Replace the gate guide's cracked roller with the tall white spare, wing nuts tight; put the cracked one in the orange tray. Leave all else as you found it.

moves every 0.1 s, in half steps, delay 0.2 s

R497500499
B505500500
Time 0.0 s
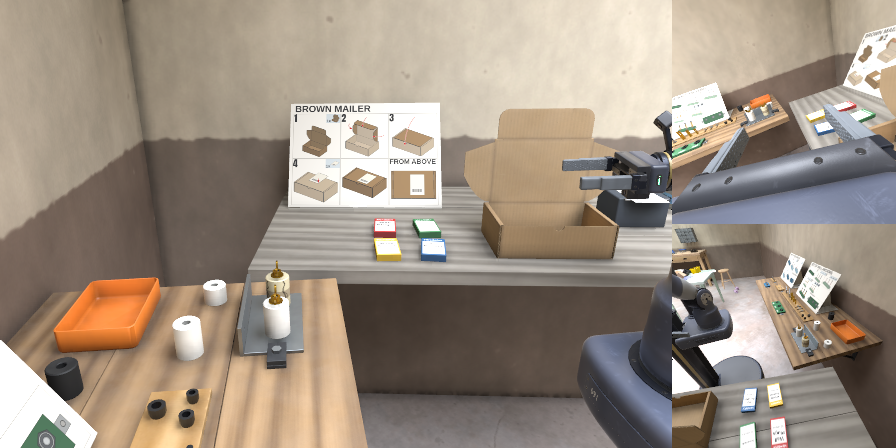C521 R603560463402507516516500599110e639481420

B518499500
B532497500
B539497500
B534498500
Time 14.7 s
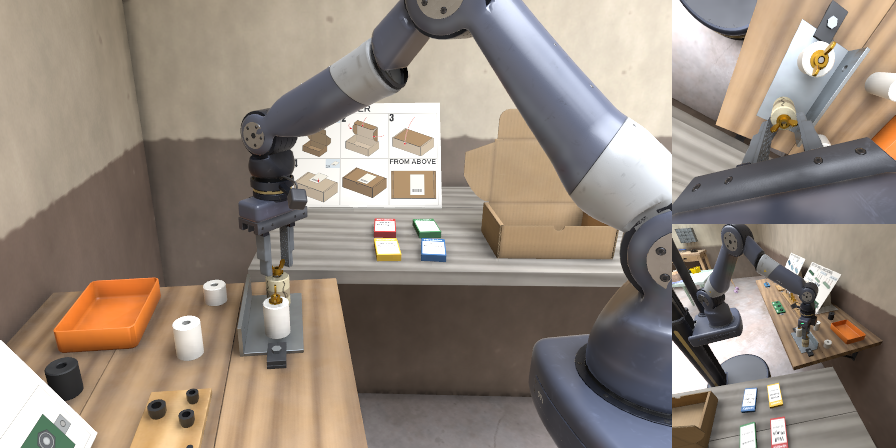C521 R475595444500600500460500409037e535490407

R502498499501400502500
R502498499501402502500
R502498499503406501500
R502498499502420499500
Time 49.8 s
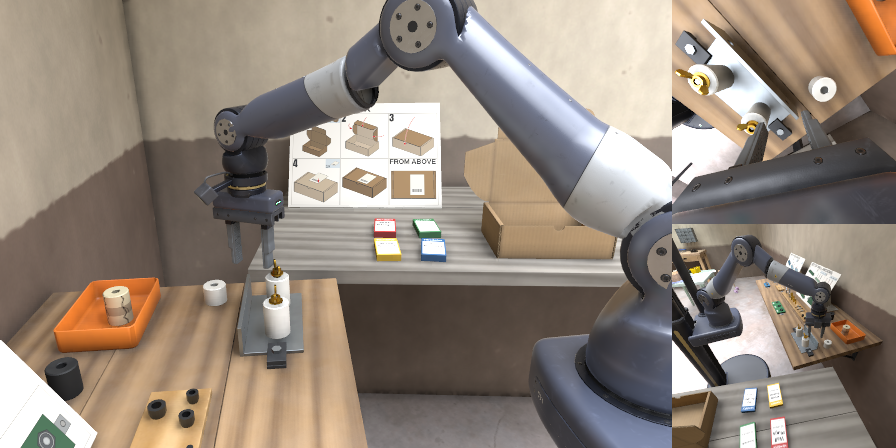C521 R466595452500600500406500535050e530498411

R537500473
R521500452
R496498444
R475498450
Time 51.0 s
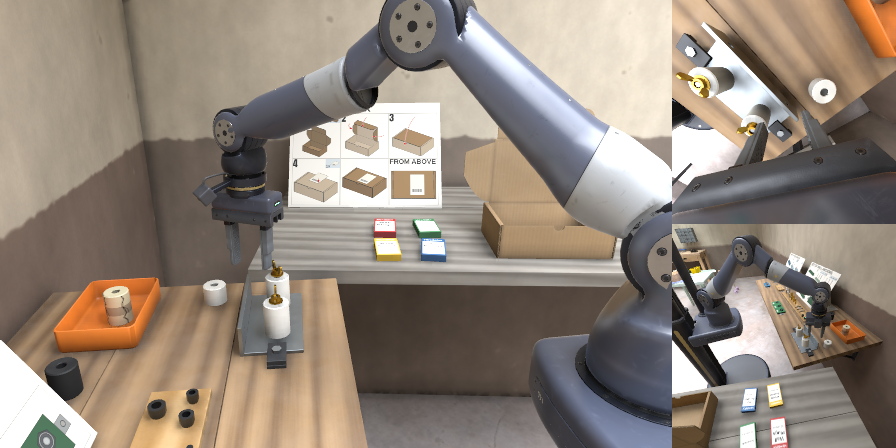C521 R465595451500600500406500535050e530499411

R539498479
R526498456
R505498445
R481498447
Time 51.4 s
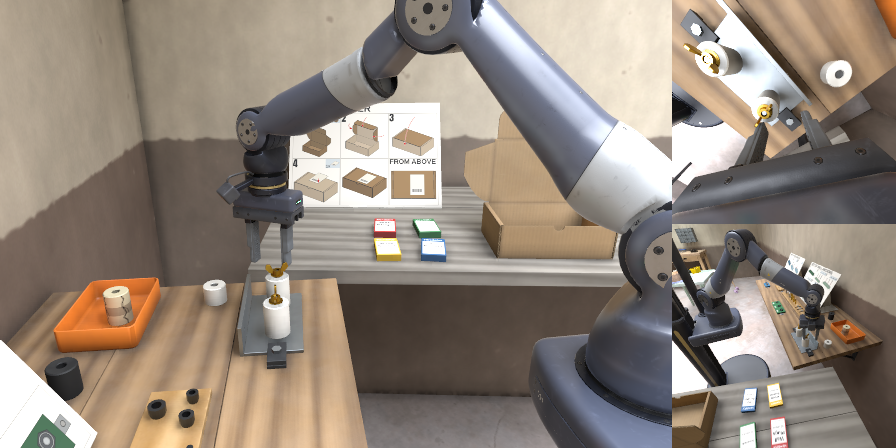C521 R473595448500600500406500535050e534493409

R463500463
R455500487
R461500515
R474498539
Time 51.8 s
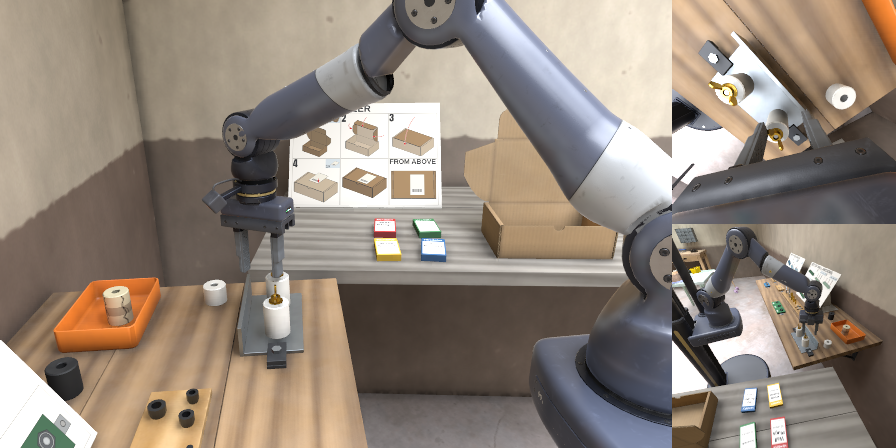C521 R466595441500600500406500534051e531494405

R496498553
R520498554
R538500539
R549500516
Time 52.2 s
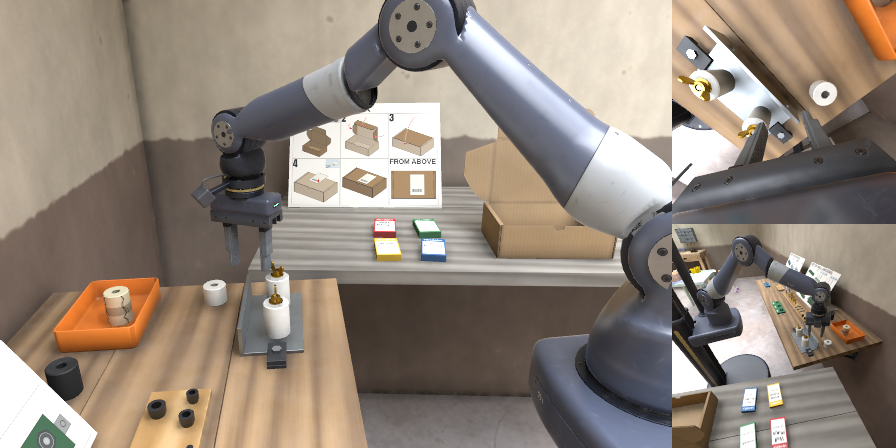C521 R466595452500600500406500535050e529499410

R544500486
R533498462
R512498451
R493498452
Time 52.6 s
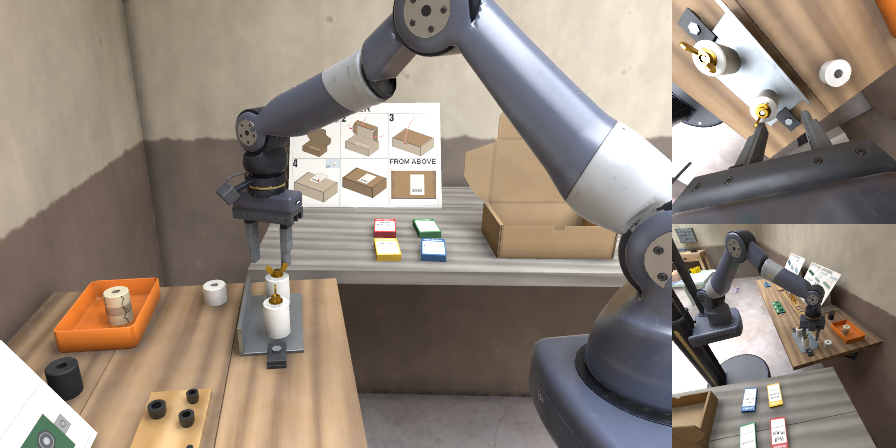C521 R473595449500600500406500535050e534493409

R495500468
R515500494
R526498512
hold
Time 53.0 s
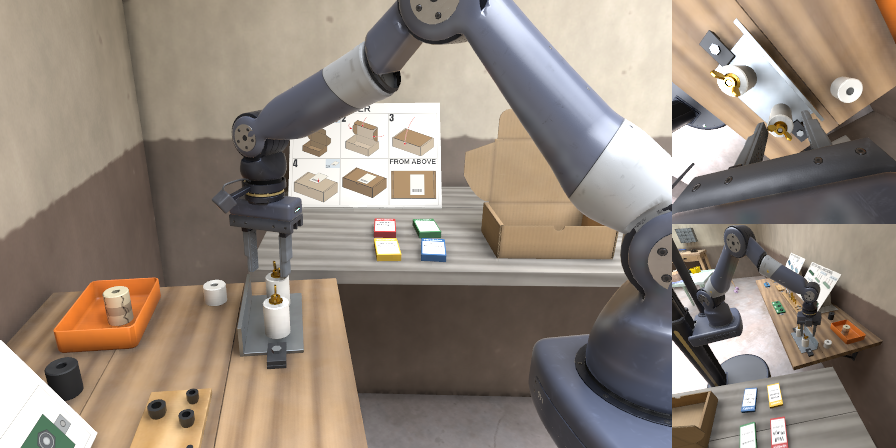C521 R473596443500600500406500534050e534491406

hold
hold
hold
R502498499500500500473
hold
